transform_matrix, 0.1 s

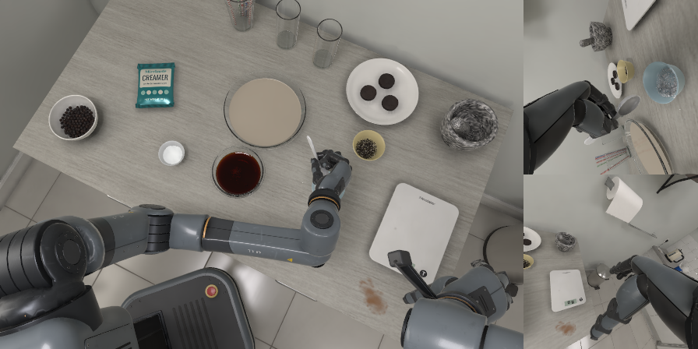R 619 4 406, 0 0 -100, 100 0 0, 96, tips 17 -13 122, 29 106 123, 6 107 125, -18 107 121. L 559 311 144, -15 79 -59, -99 -15 6, 0, tips 17 -40 123, 24 -56 124, 6 -53 123, -14 -43 57. Camera 364 108 1053, 6 23 -97, 95 -32 -1
right matrix: 0.000 1.000 0.000 0.619 1.000 0.000 -0.001 0.004 -0.001 0.000 -1.000 0.406; gripper: 0.096; thumb: 0.017 -0.013 0.122; index: 0.029 0.106 0.123; middle: 0.006 0.107 0.125; ring: -0.018 0.107 0.121
left matrix: 0.042 -0.987 -0.152 0.559 -0.592 -0.148 0.792 0.311 -0.805 0.057 -0.591 0.144; gripper: 0.000; thumb: 0.017 -0.040 0.123; index: 0.024 -0.056 0.124; middle: 0.006 -0.053 0.123; ring: -0.014 -0.043 0.057

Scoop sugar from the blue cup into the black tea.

right matrix: 0.000 1.000 0.000 0.619 1.000 0.000 0.000 0.003 0.000 0.000 -1.000 0.406
left matrix: 0.083 -0.965 -0.247 0.578 -0.492 -0.255 0.832 0.292 -0.867 0.052 -0.496 0.137; thumb: 0.017 -0.051 0.119; index: 0.024 -0.050 0.122; middle: 0.006 -0.049 0.120; ring: -0.013 -0.042 0.057
